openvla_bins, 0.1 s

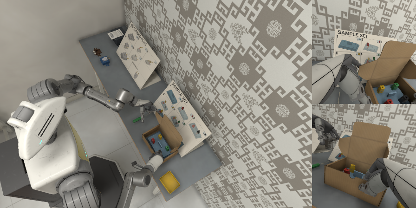R -9 317 1331, -7 -5 100, 82 -58 3, 0, tips 17 42 134, 18 57 135, 7 47 79, -11 43 70. L -31 83 1348, 32 87 37, -84 45 -32, 73, tips 9 10 133, 16 -112 134, 6 -47 80, -11 -44 71. Base. Camera 1386, 8 -47 -88

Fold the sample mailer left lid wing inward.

128 128 129 128 128 128 0 128 127 129 128 128 128 128 128 127 128 128 126 128 128 128 128 128 128 180 128 128 128 128 128 128 128 128 128 128 128 128 128 128 128
